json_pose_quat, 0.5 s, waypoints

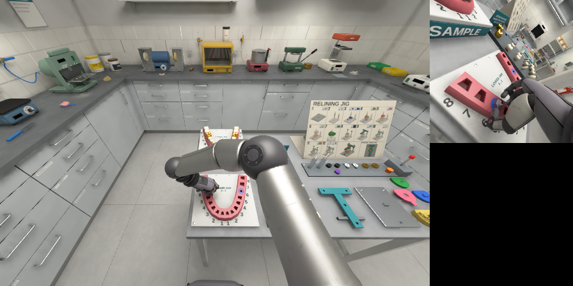R 442 38 15, 0 1 -100, 3 -100 -1, 16, tips 14 20 91, 14 59 92, 6 37 60, -9 34 54. Base. Camera 135 1 567, 74 1 -67, 2 -100 0
{"arm": {"position": [0.442, 0.038, 0.015], "rotation": [0.003, -1.000, -0.013, 0.000], "gripper": 0.016, "thumb": [0.014, 0.020, 0.091], "index": [0.014, 0.059, 0.092], "middle": [0.006, 0.037, 0.060], "ring": [-0.009, 0.034, 0.054]}, "base": [0.000, 0.000, 0.000]}

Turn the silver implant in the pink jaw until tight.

{"arm": {"position": [0.445, 0.037, 0.016], "rotation": [0.000, -0.800, -0.600, 0.000], "thumb": [0.014, 0.019, 0.091], "middle": [0.006, 0.037, 0.062], "ring": [-0.009, 0.034, 0.055]}}
